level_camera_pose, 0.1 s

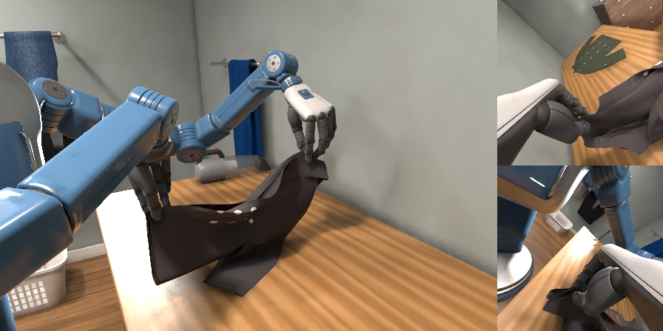R -246 339 807, 8 99 8, -50 -3 87, 3, tips 17 46 175, 28 70 178, 5 72 179, -17 70 173, -39 121 157. L 161 285 1043, 10 99 4, -50 1 87, 1, tips 26 -53 177, 36 -77 180, 6 -73 178, -16 -65 171, -39 -72 155. Camera 572, -2 29 96, 100 5 0
R439585452508599508450497587003t500500500i500500500m500500500r500500500l500500500 L540571511510599504450501587001t500500500i500500500m500500500r500500500l500500500

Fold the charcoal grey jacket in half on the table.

R442578444509599508451497587000t508533488i500480491m502487493l500506498 L544563502512599504452502588000t500461483i492528488m501512494
